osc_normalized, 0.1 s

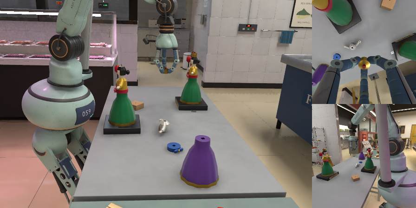R 431 45 246, 2 1 -100, 52 85 2, 18, tips 0 -17 146, 15 9 146, -14 8 146. Base. Camera 774 -981 476, -33 88 -33, 93 36 3

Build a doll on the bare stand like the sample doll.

[-0.108, -0.076, 0.054, 0.000, 0.000, 0.000, 0.96, 0.000, 0.000, 0.000, 0.000, 0.000, 0.000, 0.000, 0.000, 0.000, 0.000, 0.000, 0.000]
